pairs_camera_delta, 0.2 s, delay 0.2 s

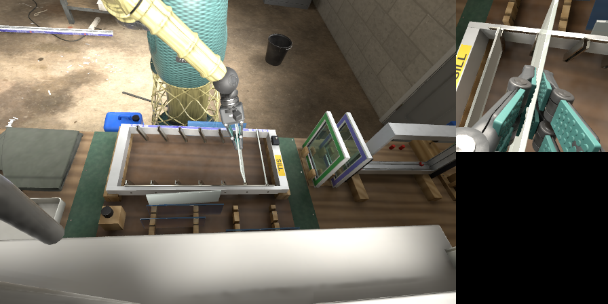R 38 -33 876, 20 89 42, -98 16 12, 5. Base. Camera 1648, 15 -56 -82

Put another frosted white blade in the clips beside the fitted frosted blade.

position x=+3 y=+12 z=+11 rotation rx=+0.0 ry=+0.1 rz=-0.1 grip=-5
